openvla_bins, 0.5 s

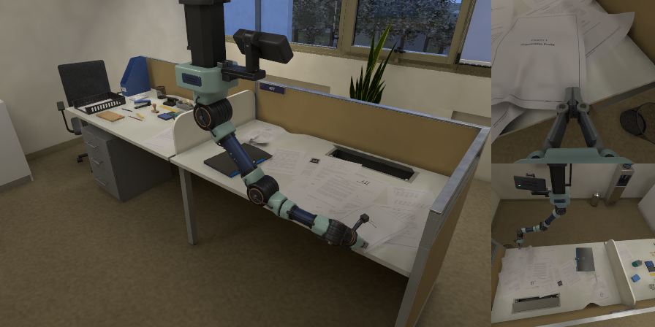R 463 316 1327, 66 34 66, 53 41 -74, 0. Base. Camera 1703, -2 -87 -49

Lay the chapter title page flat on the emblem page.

131 100 123 128 128 128 0 128 128 128
